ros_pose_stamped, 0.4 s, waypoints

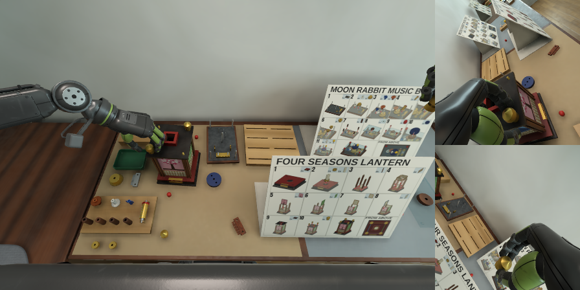R 351 -395 456, 0 0 -100, 92 40 0, 18, tips 15 28 124, 23 61 126, 6 61 126, -10 43 56, -22 42 51. L 409 209 215, 1 -1 -100, -13 99 -1, 37, tips 15 -20 125, 24 -72 125, 6 -73 126, -10 -41 66, -21 -39 59. Base. Head 0 55. Camera 93 0 681, 57 0 -82, 0 -100 0
right_pose: {position: {x: 0.3507, y: -0.3947, z: 0.4559}, orientation: {x: 0.546, y: 0.837, z: 0.001, w: 0.001}}
right_gripper: {position: 0.0180}
right_thumb: {thumb_x: 0.0150, thumb_y: 0.0281, thumb_z: 0.1243}
right_index: {index_x: 0.0235, index_y: 0.0613, index_z: 0.1258}
right_middle: {middle_x: 0.0063, middle_y: 0.0609, middle_z: 0.1256}
right_ring: {ring_x: -0.0100, ring_y: 0.0430, ring_z: 0.0559}
right_little: {little_x: -0.0217, little_y: 0.0417, little_z: 0.0511}
left_pose: {position: {x: 0.4087, y: 0.2094, z: 0.2146}, orientation: {x: -0.067, y: 0.998, z: -0.004, w: 0.004}}
left_gripper: {position: 0.0369}
left_thumb: {thumb_x: 0.0153, thumb_y: -0.0205, thumb_z: 0.1247}
left_index: {index_x: 0.0237, index_y: -0.0720, index_z: 0.1252}
left_middle: {middle_x: 0.0058, middle_y: -0.0728, middle_z: 0.1258}
left_ring: {ring_x: -0.0097, ring_y: -0.0407, ring_z: 0.0656}
left_little: {little_x: -0.0214, little_y: -0.0388, little_z: 0.0594}
base: {forward: 0.0000, left: 0.0000, turn_left: 0.000}
head: {pan: 0.001, tilt: 0.960}

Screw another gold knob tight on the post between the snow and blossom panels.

right_pose: {position: {x: 0.3519, y: -0.3954, z: 0.4556}, orientation: {x: 0.546, y: 0.837, z: 0.001, w: 0.000}}
right_gripper: {position: 0.0032}
right_thumb: {thumb_x: 0.0159, thumb_y: 0.0402, thumb_z: 0.1212}
right_index: {index_x: 0.0225, index_y: 0.0552, index_z: 0.1235}
right_middle: {middle_x: 0.0055, middle_y: 0.0540, middle_z: 0.1226}
right_ring: {ring_x: -0.0101, ring_y: 0.0433, ring_z: 0.0557}
right_little: {little_x: -0.0210, little_y: 0.0408, little_z: 0.0519}
left_pose: {position: {x: 0.4094, y: 0.2079, z: 0.2144}, orientation: {x: -0.333, y: 0.943, z: -0.003, w: 0.004}}
left_thumb: {thumb_x: 0.0154, thumb_y: -0.0206, thumb_z: 0.1247}
left_middle: {middle_x: 0.0058, middle_y: -0.0735, middle_z: 0.1258}
left_little: {little_x: -0.0214, little_y: -0.0392, little_z: 0.0593}
head: {pan: -0.002, tilt: 0.958}
